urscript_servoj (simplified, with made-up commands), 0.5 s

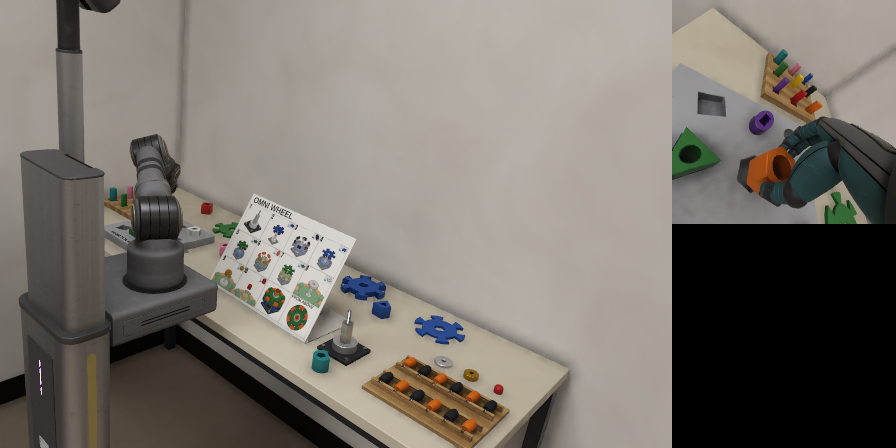R joints -65 62 -21 60 43 27 -33, 414 524 892, 0 -1 -100, 49 87 -1, 38, tips 13 15 104, 17 65 105, 3 66 105. Torso joints 590. Base. Camera -660 -1103 1597, 74 59 -33, 65 -75 13
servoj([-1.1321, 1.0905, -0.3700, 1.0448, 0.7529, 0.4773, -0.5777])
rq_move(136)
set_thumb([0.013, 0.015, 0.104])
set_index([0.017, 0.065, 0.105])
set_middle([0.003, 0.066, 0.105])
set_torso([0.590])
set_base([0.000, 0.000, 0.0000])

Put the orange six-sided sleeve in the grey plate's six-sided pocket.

servoj([-1.1174, 1.1645, -0.3554, 0.9749, 0.7523, 0.4567, -0.5617])
rq_move(182)
set_thumb([0.014, 0.037, 0.098])
set_index([0.017, 0.051, 0.102])
set_middle([0.003, 0.058, 0.104])
